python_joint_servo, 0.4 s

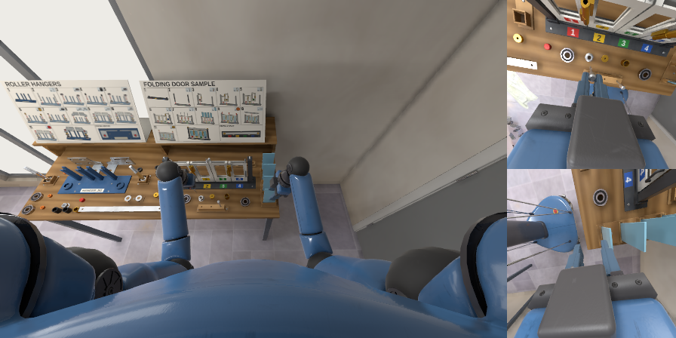R joints -10 2 109 19 -108 -74, 434 -84 217, 0 31 -95, 100 1 0, 36. L joints 12 0 112 3 -97 -10, 474 285 215, 26 0 -97, 1 -100 0, 12. Torso joints 845. Base. Head 0 58. Camera 99 0 956, 53 0 -85, 0 -100 0
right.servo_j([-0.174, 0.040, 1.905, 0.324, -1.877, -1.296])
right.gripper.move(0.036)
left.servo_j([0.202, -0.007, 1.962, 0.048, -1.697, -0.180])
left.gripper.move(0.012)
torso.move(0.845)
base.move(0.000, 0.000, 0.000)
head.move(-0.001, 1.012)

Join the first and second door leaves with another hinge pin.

left.servo_j([0.221, 0.234, 1.891, 0.056, -1.857, -0.188])
left.gripper.move(0.000)
